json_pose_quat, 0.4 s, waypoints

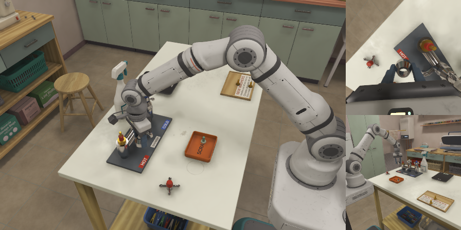R 664 102 138, 0 0 -100, 82 -58 0, 43. Base. Camera 279 728 900, 28 -70 -66, -93 -36 -1
{"arm": {"position": [0.664, 0.102, 0.138], "rotation": [0.001, 0.887, 0.461, 0.000], "gripper": 0.043}, "base": [0.000, 0.000, 0.000]}

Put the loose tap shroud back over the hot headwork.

{"arm": {"position": [0.745, 0.102, 0.184], "rotation": [0.000, 0.891, 0.454, -0.002], "gripper": 0.039}}
